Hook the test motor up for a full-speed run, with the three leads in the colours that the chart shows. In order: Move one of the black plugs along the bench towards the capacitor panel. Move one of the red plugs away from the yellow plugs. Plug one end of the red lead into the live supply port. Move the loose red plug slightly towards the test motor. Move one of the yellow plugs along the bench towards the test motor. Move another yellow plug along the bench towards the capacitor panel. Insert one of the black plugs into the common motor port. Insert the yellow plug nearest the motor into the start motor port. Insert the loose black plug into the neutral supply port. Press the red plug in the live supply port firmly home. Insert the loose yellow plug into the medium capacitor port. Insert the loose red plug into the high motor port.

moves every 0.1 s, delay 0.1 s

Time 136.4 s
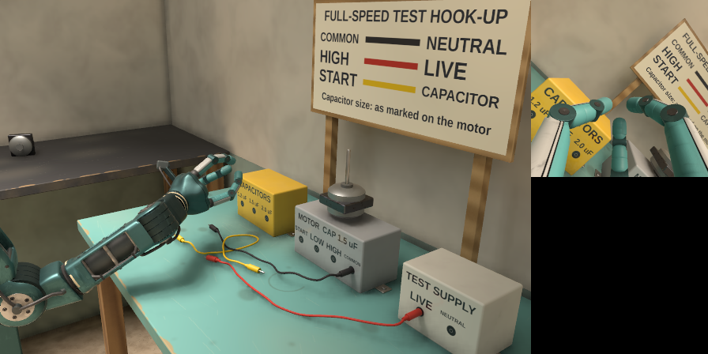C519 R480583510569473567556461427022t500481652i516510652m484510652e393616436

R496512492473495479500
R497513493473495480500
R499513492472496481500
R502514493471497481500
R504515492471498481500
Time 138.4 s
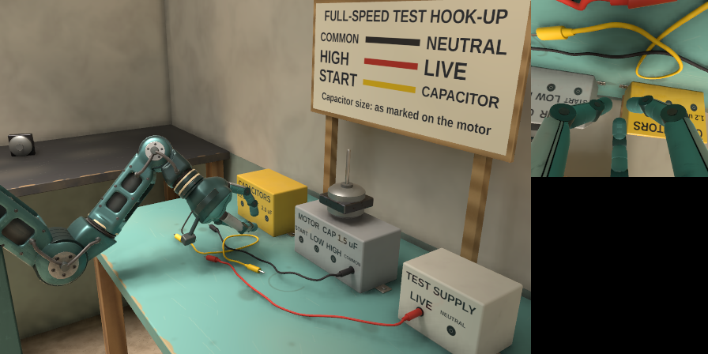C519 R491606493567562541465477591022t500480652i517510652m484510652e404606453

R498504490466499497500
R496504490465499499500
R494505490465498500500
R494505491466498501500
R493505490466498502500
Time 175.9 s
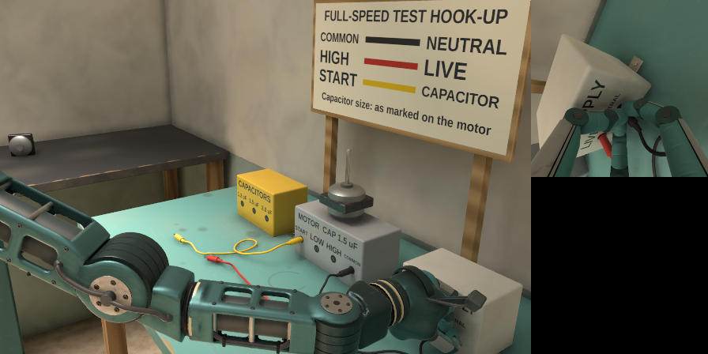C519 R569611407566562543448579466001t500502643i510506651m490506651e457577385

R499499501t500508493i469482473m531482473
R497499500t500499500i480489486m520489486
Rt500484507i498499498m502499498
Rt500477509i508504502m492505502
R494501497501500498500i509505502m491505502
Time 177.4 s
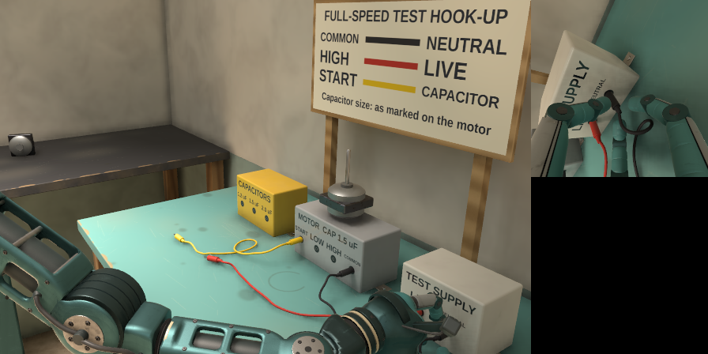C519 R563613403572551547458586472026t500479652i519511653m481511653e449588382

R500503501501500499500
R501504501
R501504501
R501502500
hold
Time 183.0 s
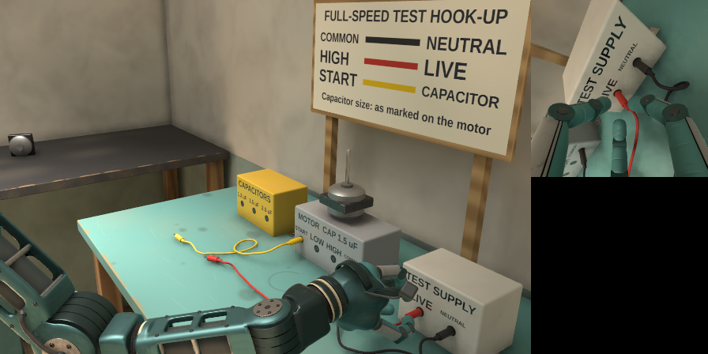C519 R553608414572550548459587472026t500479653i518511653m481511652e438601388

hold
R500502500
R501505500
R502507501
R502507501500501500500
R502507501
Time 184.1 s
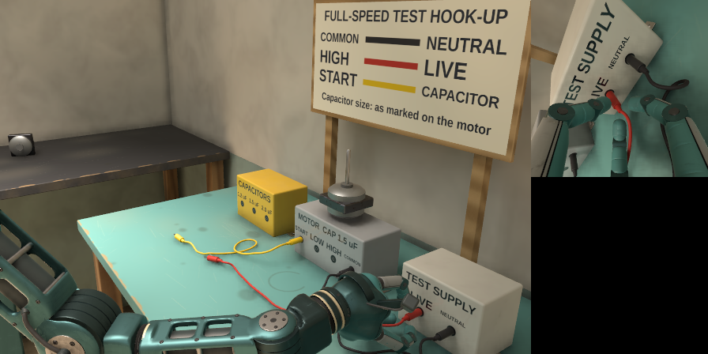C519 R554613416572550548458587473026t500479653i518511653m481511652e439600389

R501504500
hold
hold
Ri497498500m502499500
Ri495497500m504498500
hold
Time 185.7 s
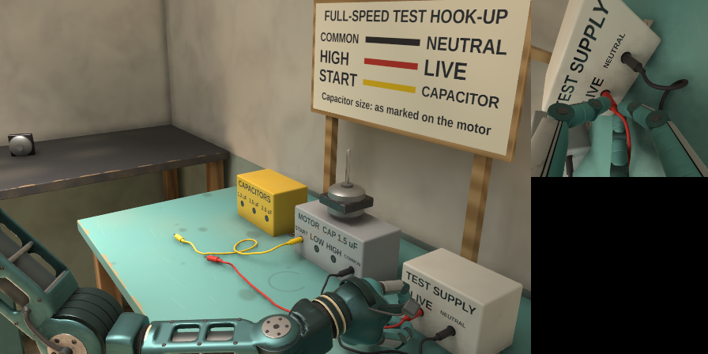C519 R555615416572550548458587473008t500478653i505503654m492505654e440600389

Rt500502499m505497497
Rt500511496i484491490m515491490
Rt500508498i488493493m511494493
Rt500507497i489493493
R501500501t500507497i487493492m511494493
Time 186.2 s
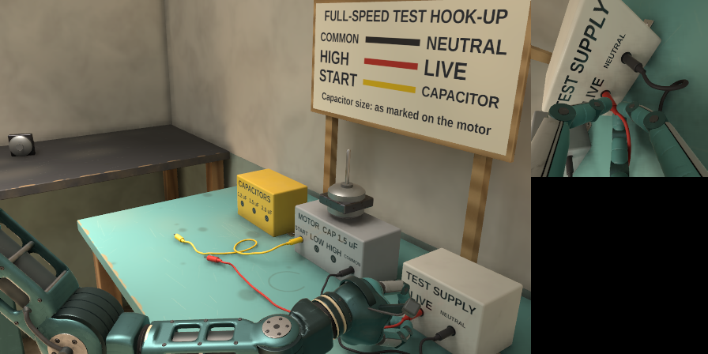C519 R555615416572550548459587473004t500480653i504502654m494503653e440600389

R502500502t500509496i486492491m512493492
R503500503i485491490m513492491
R504500504t500510496i484491489m515492491
R505500504t500510496i483490488m516491490
R506500505t500510496i481489487m517490489
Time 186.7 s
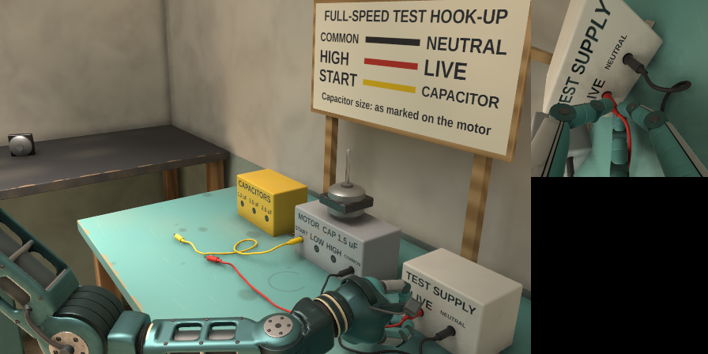C519 R555615416573550548459587473003t500482651i504502654m494503653e440599389

R506500506t500511495i481489487m518490488
R507500506t500512495i480488486m519489487
Ri479488485
Rt500513494i477487483m521488485
Ri477487483m522487485
Rt500514494i476486482m523487484
R505500505m523487483
R502500503t500510496i484491488m515491489
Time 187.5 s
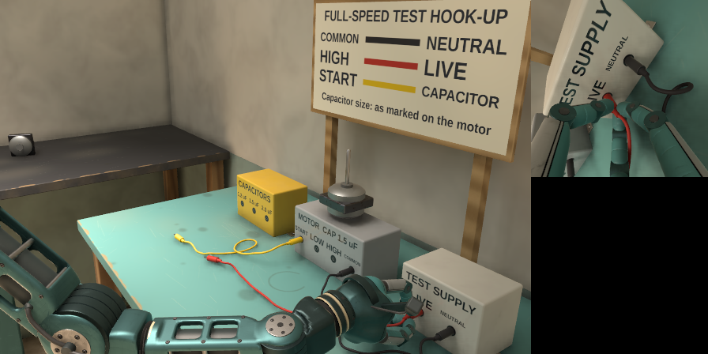C519 R556615416573550548458587473003t500483651i504502654m494504654e441598389

R500499502t500502499i501501495m500500496
R499499501t500497501i513507498m489506499
Rt500496501i515508499m487508500
Rt500496502i515508501m487508501
R499498500t500497501i507504501m494504501
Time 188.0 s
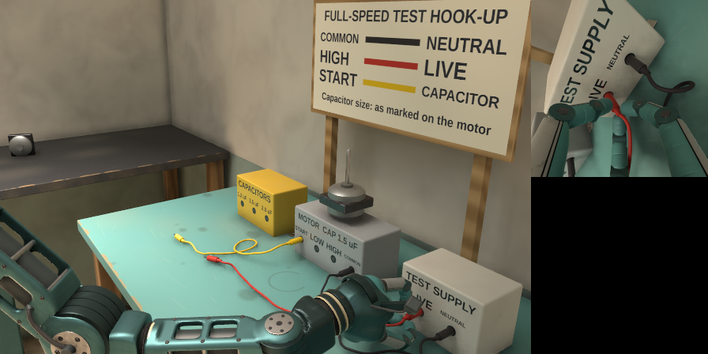C519 R555615417572550548458587473016t500480652i513507651m487507652e440599389

R498495497t500499500i502501500
R497491496t500501500i499499500m501499500
R493485495t500501500
R489479496t500503500i498499500m502499500
R482479504499494499500t500503499i496498499m504497499
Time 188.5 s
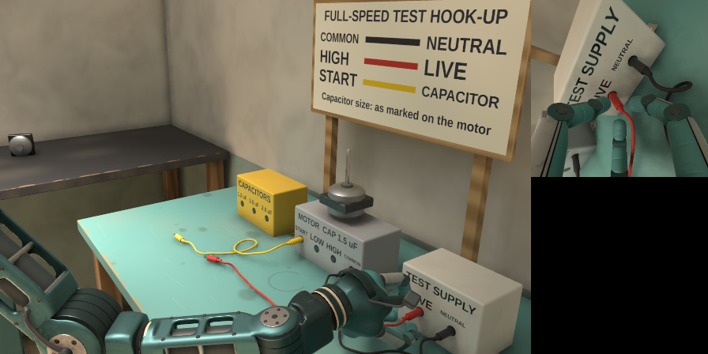C519 R554611415572550548458587473027t500479653i519511652m481511653e439600389

R476481515498487497500t500510496i488493495m513493494
R467487527497480496500t500502499i498499499m503498499
R459491535497475495500t500498501i502501501m497502501
R454495540498472497500
R452497541499471499500i503502502
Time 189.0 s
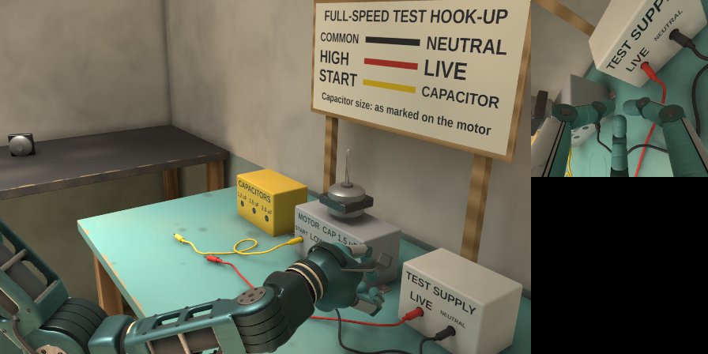C519 R539603425561549563471587460015t500484651i514508650m487507651e435604388

R453499543499470501500
R454500544499471503500
R456500546498472505500
R457499548498474504500
R458498550497475502500
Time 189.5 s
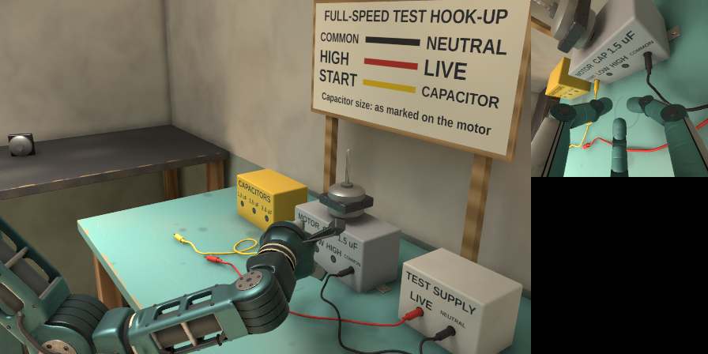C519 R514602447523551583492586449022t500481652i517510652m483510652e435604392

R458497550496476499500
R457497549496477497500
R456499547497478495500
R455502546498478495500
R453504544498477495500
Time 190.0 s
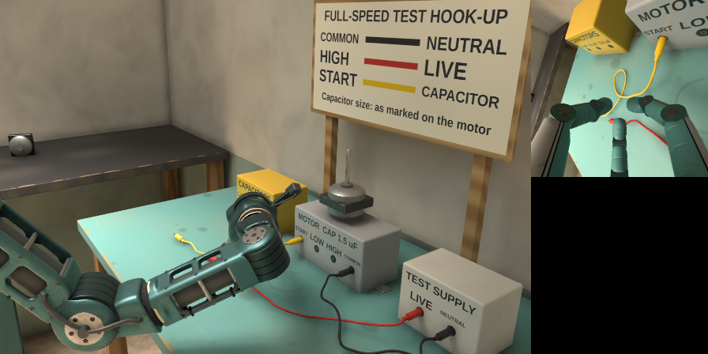C519 R490602472489557581517582445022t500481652i517510652m483510652e437601404

R453509542498478498500
R454513539497480500500
R460517534496484504500
R466520528496488506500
R475520520496492506500
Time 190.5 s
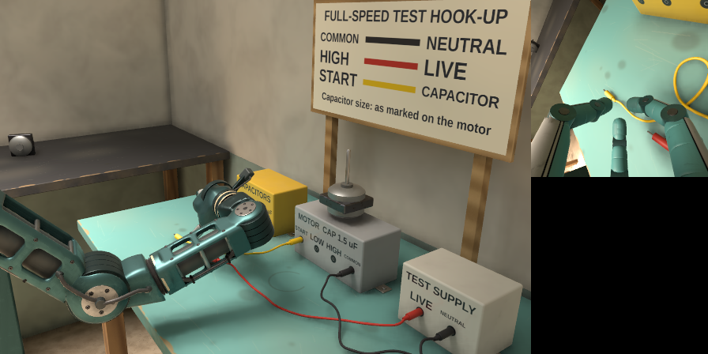C519 R466607493463561570538579451022t500481652i517510652m483510652e435600417

R484518513497496505500
R493511507498498503500
R498504502
hold
hold
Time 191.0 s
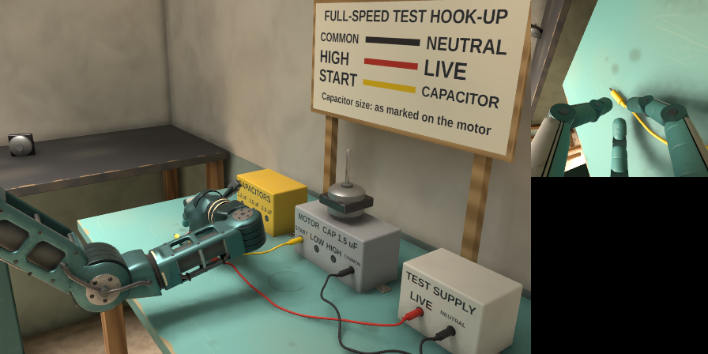C519 R458614499453561563537579451022t500481652i517510652m483510652e434599422

R488503512
R478507523500500499500
R481510519500499499500
R492510507
R500509500
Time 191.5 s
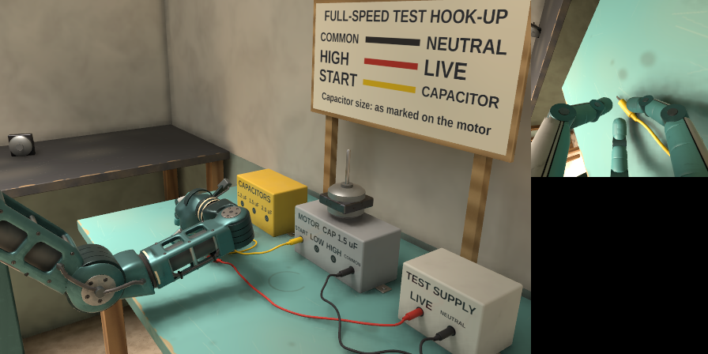C519 R452617505453562563538579451022t500481652i517510652m483510652e430601424

R501508499t500502500i498499500m502499500
R501506500t500505500i496498500m504498500
R500504500i496498500
Rt500505500i496498500m503498501
R500503500t500504500i496498500m503498501
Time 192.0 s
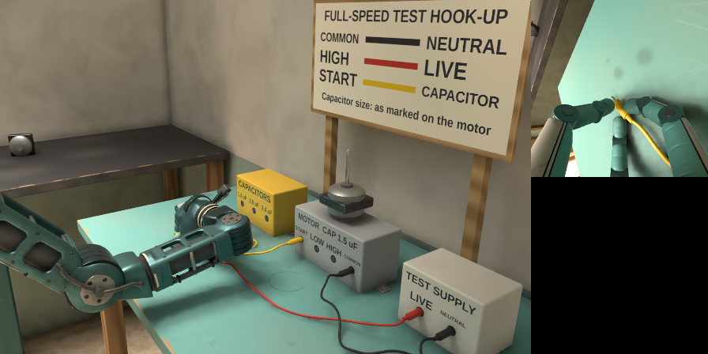C519 R452620505453562563538579451014t500485652i513508652m487508652e430601424

Rt500501499i498499499m502499499
Rt500505497i492495495m507496495
Rt500510494i485491490m514492490
Rt500513493i481489487m518490488
R500500500t500509495i482490488
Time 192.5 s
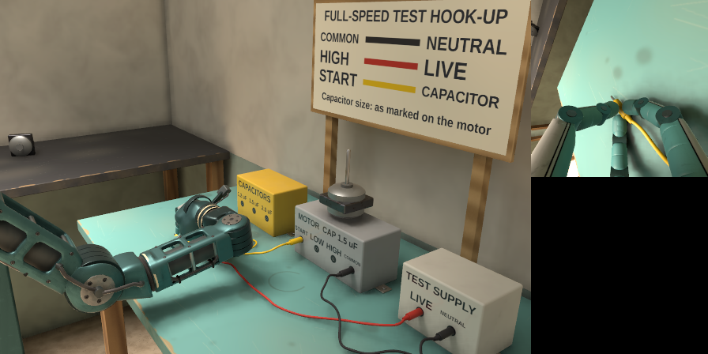C519 R452620505453562563538579451006t500492649i511506651m489507651e430601424

R500498500t500504497
R500495500
R499491500t500501499
R499485500t500501500
R500482500
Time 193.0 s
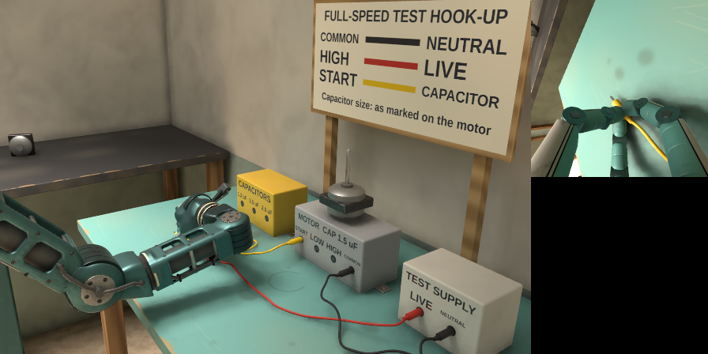C519 R452618505453562563538579451001t500498646i511506651m489506651e430601424

R500487500m518490489
R500495500m518490489
Ri482490488
Ri482490488m518491488
R501499501500501500500i482490488m518491488
R504496505501507500500i482491488m518491488
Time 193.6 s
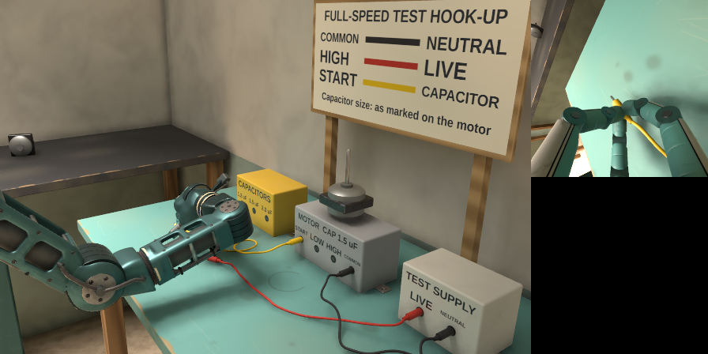C519 R452613505453562563538579451001t500498646i511506651m489506651e430600425

R508492510504514499500i482491488m518491488
R512488515508521499500i482491488m518491488
R515486517512526499500i481491488m518491488
R516483515516529499500i481491488m518491488
R516481511518529499500i481491488m518491488
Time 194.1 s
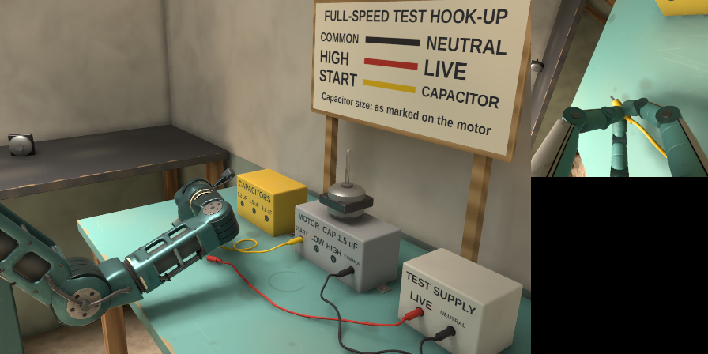C519 R457609511473555579525583450001t500498646i511506651m489506651e423606421

R516481510517530500500i481491488m518491488
R516483510516530501500i481491488m518491488
R515490512512531502500t500501500i481491488m518491488
R514497513508531504500t500500499i481491488m518491488
R513503514504530505500t500500499i481491488m519492488
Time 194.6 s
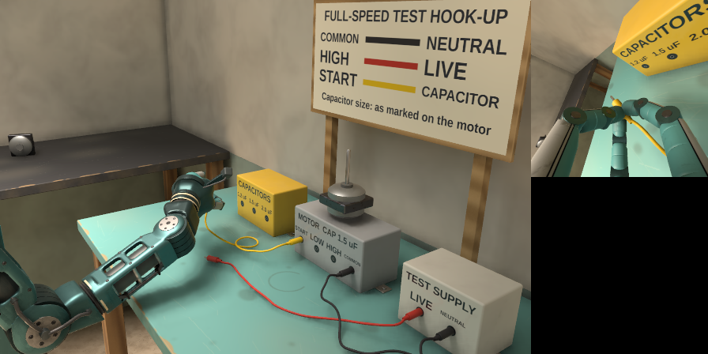C519 R467599518520531593502595468001t500498646i511506651m489506651e408615416

R512506512501528505500t500500499i481491488m519492488
R510507509499525505500t500500501i481492488m519492488
R508505504497522505500t500502499i481492488m518492488
R509507499495523507500i481492488m518492488
R511511496491526511500i481492489m518492489
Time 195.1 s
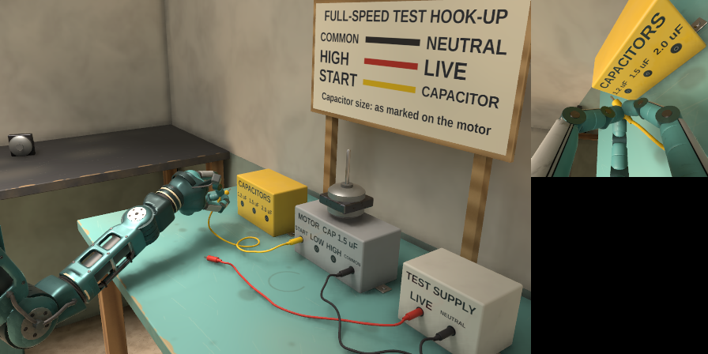C519 R473602522557533575480594474001t500498646i511506651m489506651e401615421

R511515495488523514500i481492488m518492488
R511517495487517515500i481492488m518492488
R514515498489510512500i481492488m518492488
R515511503493505509500i481492488m518492488
R511506503i481492489m518492489
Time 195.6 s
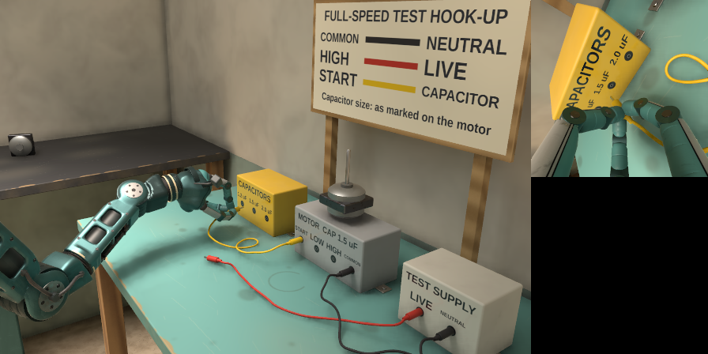C519 R479610520568558545451582469001t500498646i511506651m489506650e403610432

R504502501499500502500i481492489m518492489
Ri481492489m518492489
Ri481492488m518492488
R501499500i481492488m518492488
R504500502499501500500i481492488m518492488
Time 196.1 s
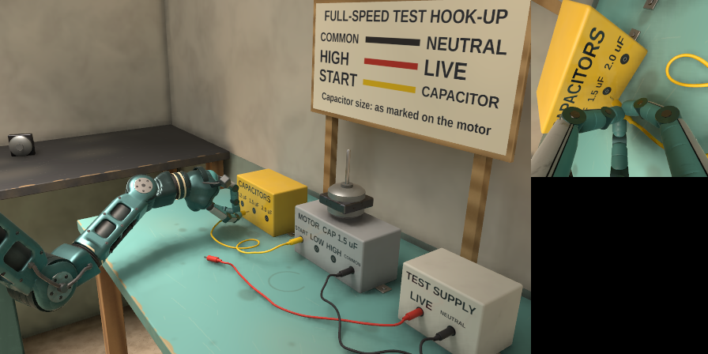C519 R482611521566562542447578467001t500498646i510506651m489506650e405608435

R506500504499502500500i481492489m518492489
R507500505i481492488m518492489
R506499505i481492488m518492489
R506499504i481492489m518492489
R506500503i481492489m518492489
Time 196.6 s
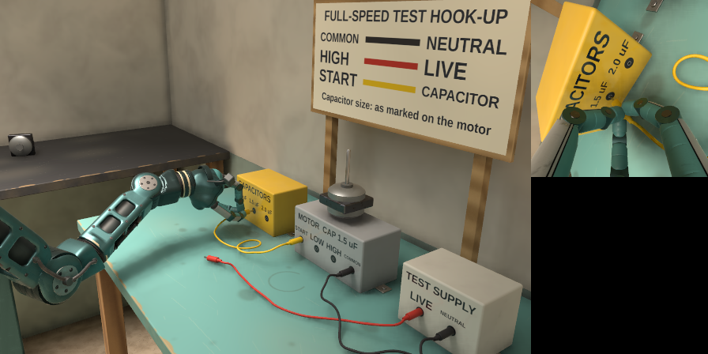C519 R485611523567563541447578467001t500498646i510506651m489506650e406606437

R506499503i481492489m518492489
R505499503i481492489m518492489
R504500502i481492488m518492489
R503500501i481492488m518492489
Ri481492489m518492489
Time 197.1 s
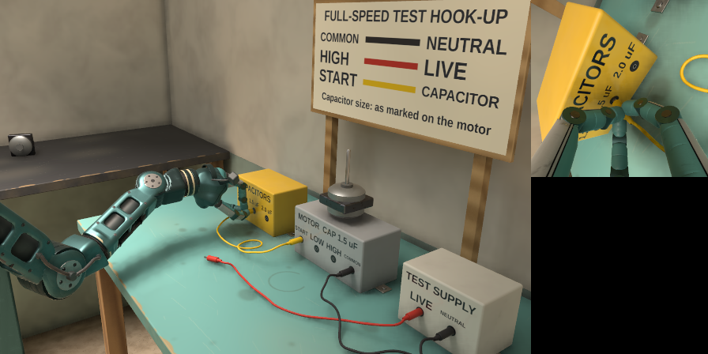C519 R487611524566563540447578467001t500498645i510506651m489506650e408605439

Ri481492489m518492489
Rt500504498i478490485m522490486
R504500502t500513491i468484473m532484474
R506499503t500514490i467483471m533483472
R507499503i467483471m533483471
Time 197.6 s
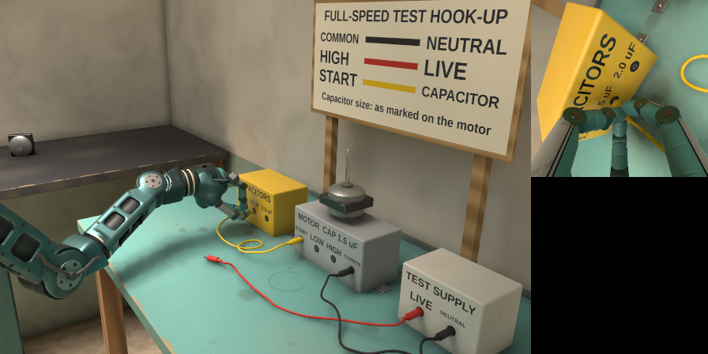C519 R487611524566563541447578467000t500501644i510506650m490506650e408605439

R508498504i467483471m533483471
R508499504i467483472m533483472
R508499504i467483472m533483472
Ri467483472m533483472
R508499504i467483471m533483471
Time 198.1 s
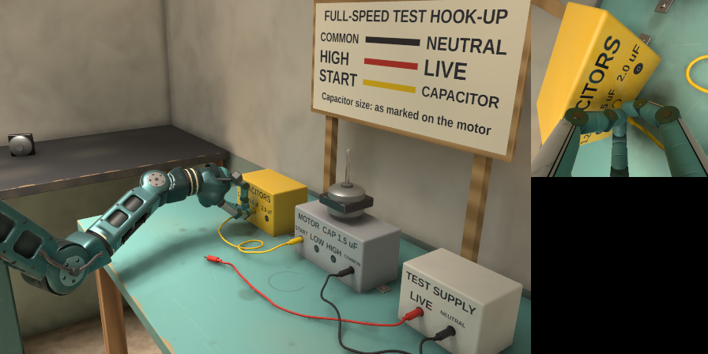C519 R488611525566563540446577467000t500502644i510506650m490506650e409603440

Ri467483471m533483471
Ri468482472m532482472
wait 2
R504499501t500507494i471483475m529483476
R501499500t500496501i484491489m516491489
R500499499t500482508i502501500m499501500
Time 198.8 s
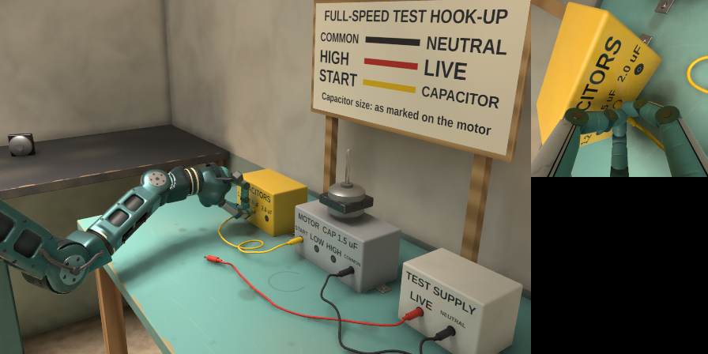C519 R489611525566563540446577466000t500502643i510506650m490506650e409603440

Rt500478509i508505502m492505502
R500499499500500500500i510506502m491505502
R500499499i510506503m491505503
R499495499t500493502i504502501m496502501
R497491498t500493502i500500501m500500501
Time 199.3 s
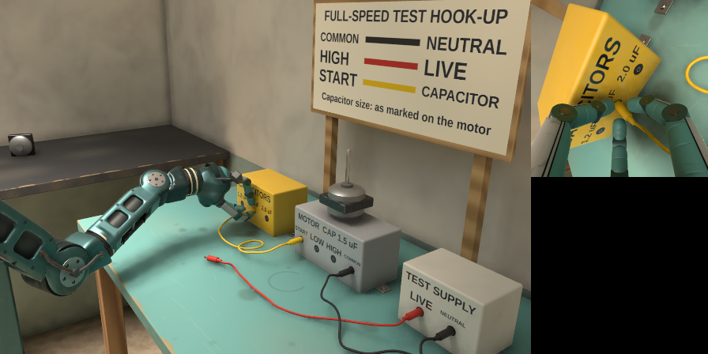C519 R488611525566563540446578467023t500484651i519511652m482510652e409604440

R494484496t500493502i498499500m501499500
R489479493t500494502
R481478488t500499500
R473480483t500502500
R469482481t500503499
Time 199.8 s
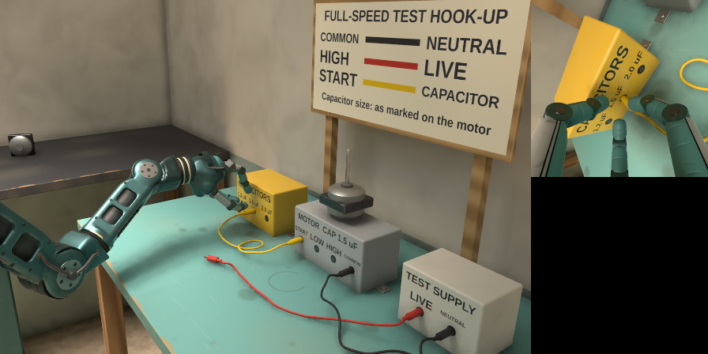C519 R484603521566563541446578467028t500476653i518511653m481511653e407605439

R472483482
R482489488
hold
hold
hold
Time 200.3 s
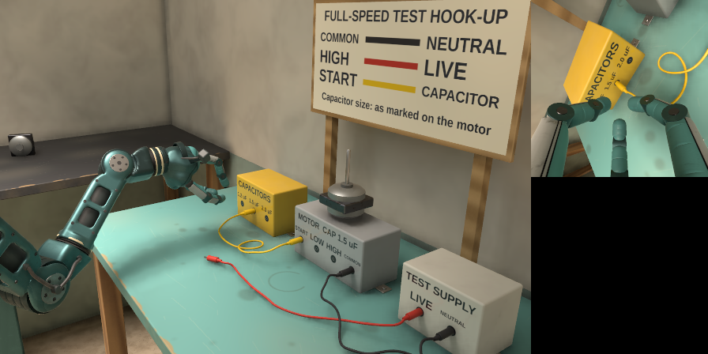C519 R473596514566563541447578467026t500479652i518511653m481511653e402609435

hold
hold
B503500500
B513500500
B527500500
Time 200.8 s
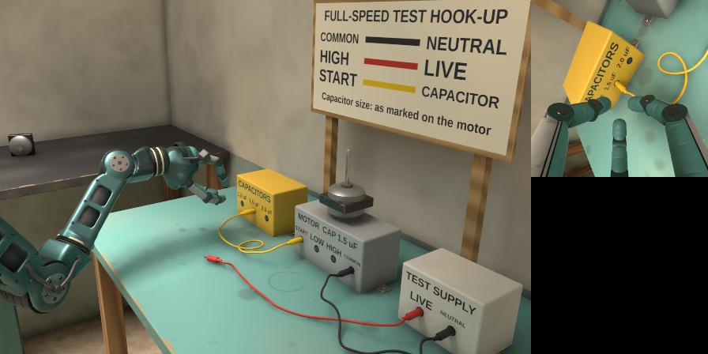C519 R473596514566563540447578467026t500479652i518511653m481511653e402609434

B541500500
B552500500
B560500500
B564500500
B564500499
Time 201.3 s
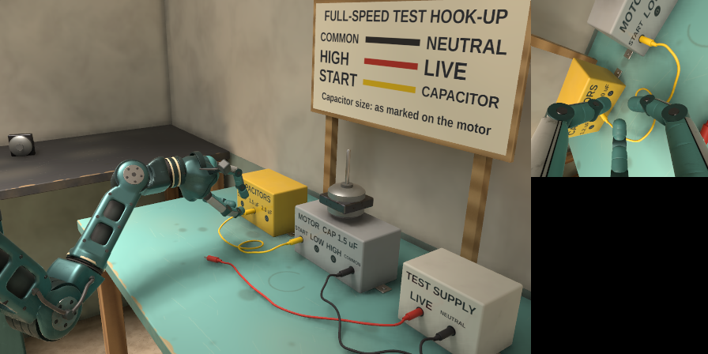C519 R486596493566563540446578467026t500479652i518511653m481511653e414609416

B560500499
B553500500
B542500500
B529500500
B515500500
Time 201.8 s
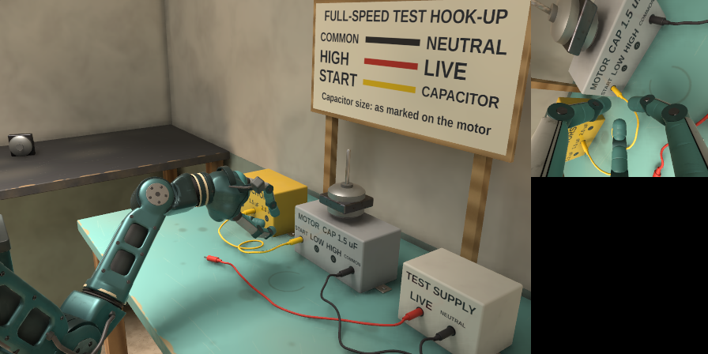C519 R502596469566563541446578467026t500479652i518511653m481511653e429609392

hold
hold
hold
hold
hold
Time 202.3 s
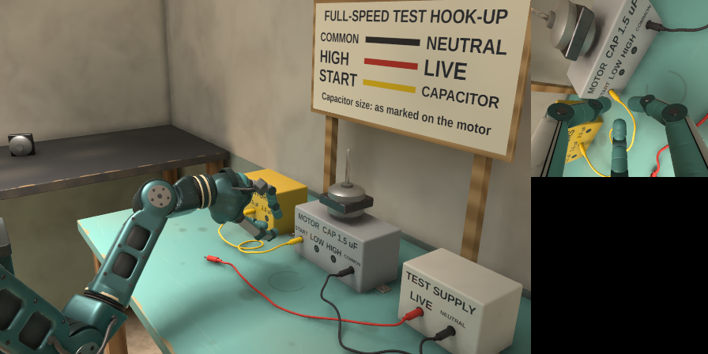C519 R502596469566563540447578467026t500479652i518511653m481511653e431609389

R502500500506498495500i498499499m502499499
R503500502512496490500t500505498i492496496m508496496
R500502502515491484500t500502500i499499500m502499500
R495502503515486481500t500505498i494496497m506496497
R491502505511480482500t500510496i488493494m512493494
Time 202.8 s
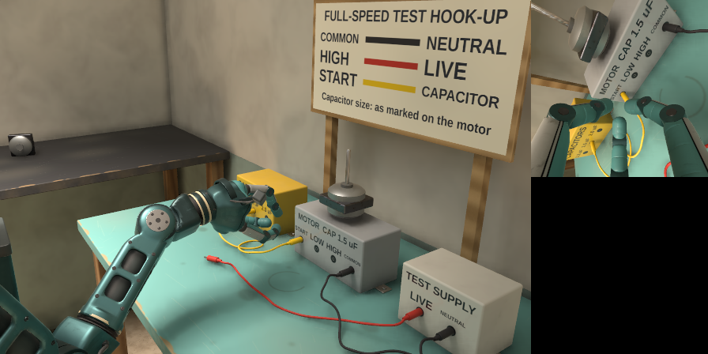C519 R503596469571544555463590477018t500482652i514508651m485508651e429613382

R488499508507476485500t500499501i502501501m498501501
R489496508504476490500
R489495509502477493500
R488491509502474494500t500497501
R485489508500469494500i502501501
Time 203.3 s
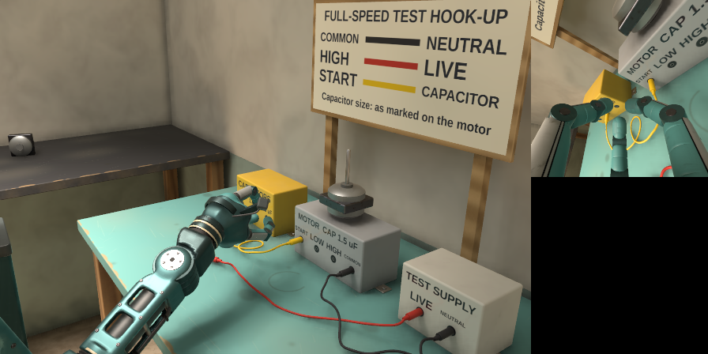C519 R497594474550524583491597477020t500481652i515509652m485509652e429617371

R483491505497466495500
R482495502494465495500
R484501498492466494500
R487506495489466493500
R492512493485468494500
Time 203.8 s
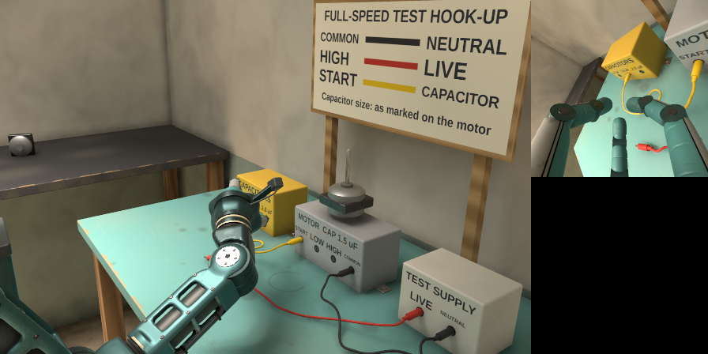C519 R487592476498530595516594471022t500481652i516510653m484509652e442612374

R495518492481470494500
R498523494478473495500
R499526496477475495500
R497527500477479496500
R493526504478483497500
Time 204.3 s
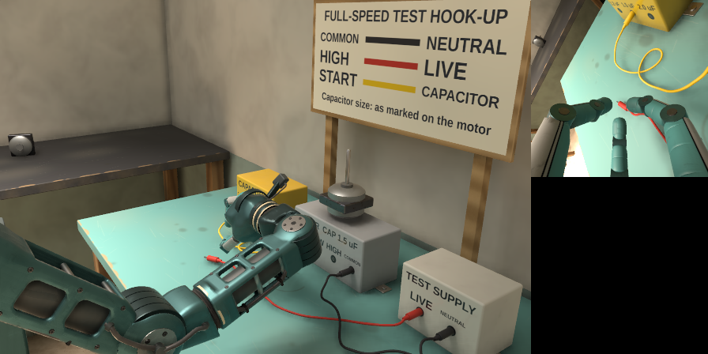C519 R484604472460561568543578455022t500481652i516510653m484509652e461596384

R491524506483489497500
R491520506489493497500
R495513504494497498500
R498504502
hold
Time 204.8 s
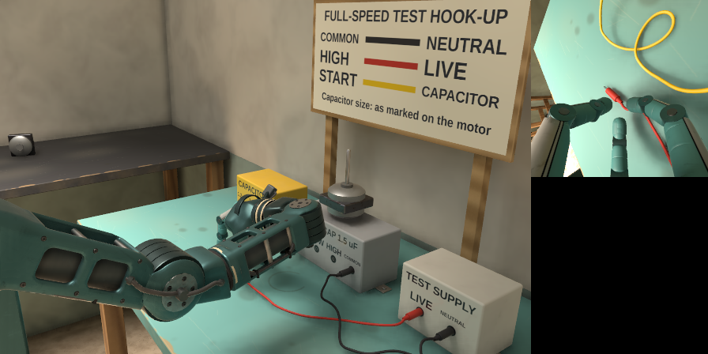C519 R481614474454576546554565446022t500481652i516510653m484509652e467584394

hold
R488504511504498504500
R477508520507497508500
R480511516505497506500
R492510507502499502500
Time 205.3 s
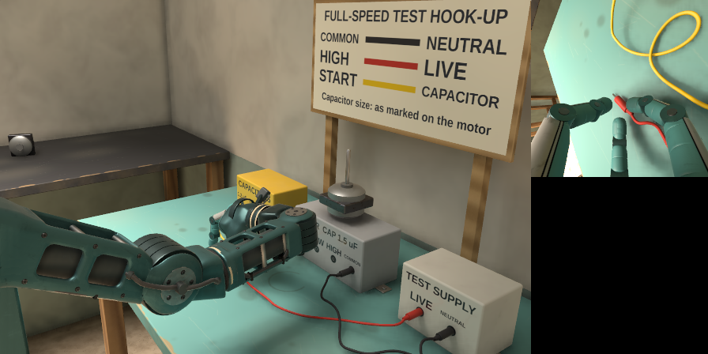C519 R475616479448570549550572451022t500481652i516510653m484509652e466583396

R500509501501500500500
R501508499t500503500i497498500m502499500
R500505499t500505500i495497500m504498500
R499504500t500505500
Rt500505500i496498500m504498500
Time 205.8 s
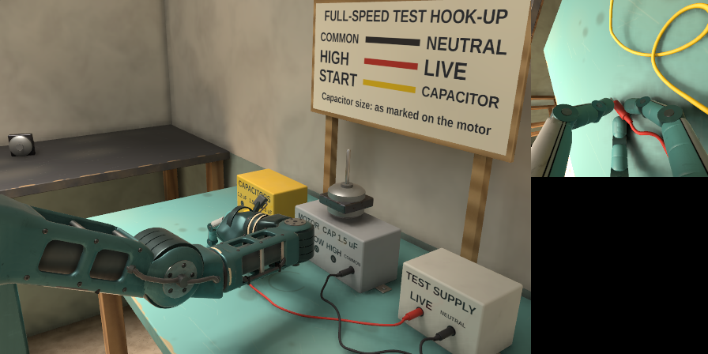C519 R474620479448569550550572453015t500484652i513508652m486508652e466581398

Rt500501500i499499500m501500500
Rt500504498i494496497m506497497
Rt500508495i487492492m512493493
Rt500513492i480489487m519489488
Ri481489487m519489488
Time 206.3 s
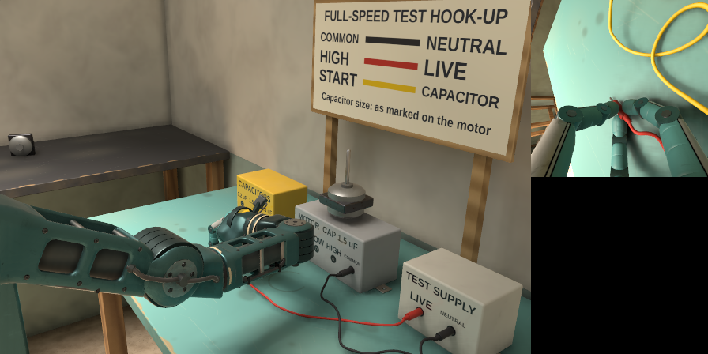C519 R474620479448569550550572453007t500492649i511506652m488507652e466581398

R500500500t500507496i481489487
R500499500t500505498
R500495500
R500491500i480489487m519490488
R500485499i480489487
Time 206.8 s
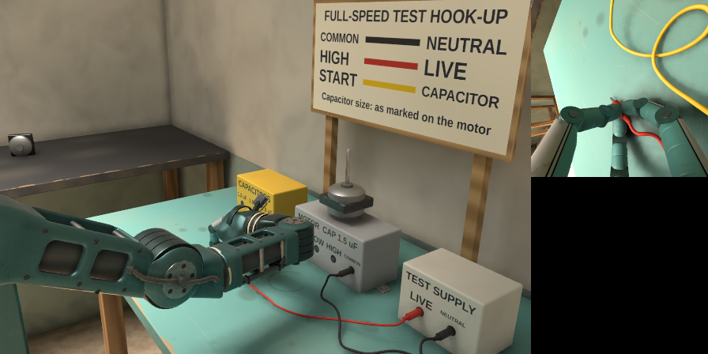C519 R474619479448569550550572452005t500494648i511506652m488507651e466581398

R499482499i480490487m519490487
R500487500i480490487m519490487
Ri480490487m520490488
R500499500i480490487m519490488
Rt500504498i480490487m520490488
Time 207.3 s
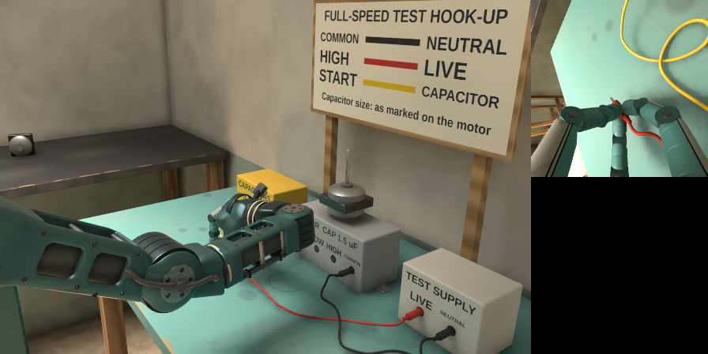C519 R474613479448569550550572452005t500494648i511506652m488507651e465582397

Ri480490487m520490488
R501499499501501501500i480490487m520490488
R504497495503505504500i480490486m520491487
R509495489507511506500i479490487m520491487
R513493482509517506500i479491487m520491487
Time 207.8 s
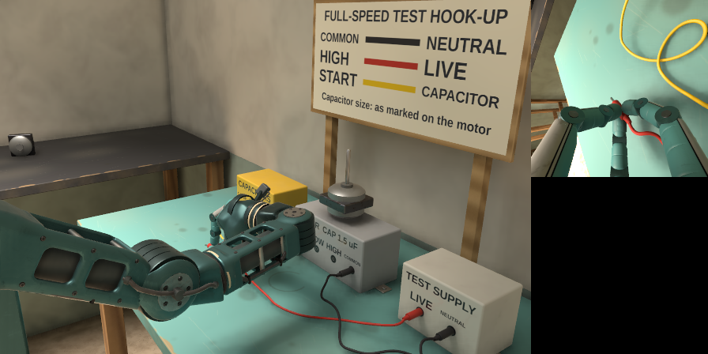C519 R475612478448566554545575452005t500494648i511506652m488507651e465584396

R515490478510521505500i479491487m520491487
R516489477510525503500i479491487m520491487
R516489478510527501500i479491487m520491487
R515490480511528500500i479491487m520491487
R515491482511528500500i479491487m521491487
